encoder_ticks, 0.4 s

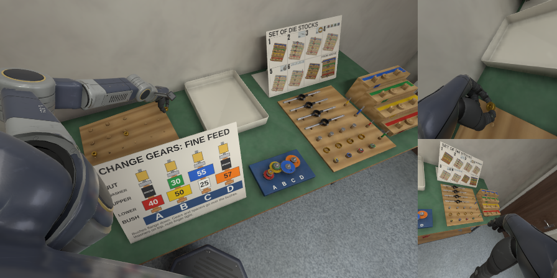R joints 79 80 -45 102 77 -100 13, 431 -400 451, 0 0 -100, 100 0 0, 96, tips 15 -12 123, 21 106 124, 4 106 125, -13 107 122, -28 104 102. L joints 59 78 -122 59 76 -21 29, 584 448 83, 0 0 -100, -99 -17 0, 6, tips 15 -31 124, 16 -61 126, 6 -44 67, -10 -40 59, -21 -39 53. Torso joints 739. Base. Head 24 56. Camera 99 29 739, 52 23 -83, 40 -92 0
2942,2956,1538,3208,2921,907,2194,96,15,-12,123,21,106,124,4,106,125,-13,107,122,-28,104,102,2714,2939,656,2723,2907,1807,2380,6,15,-31,124,16,-61,126,6,-44,67,-10,-40,59,-21,-39,53,739,0,0,2048,2316,2681

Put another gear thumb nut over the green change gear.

2942,2955,1537,3210,2920,908,2194,96,15,-12,123,21,106,124,4,106,125,-13,107,122,-28,104,102,2619,3013,683,2788,2839,1719,2551,0,17,-42,121,17,-50,122,6,-44,63,-11,-42,56,-21,-41,52,740,0,0,2048,2316,2680
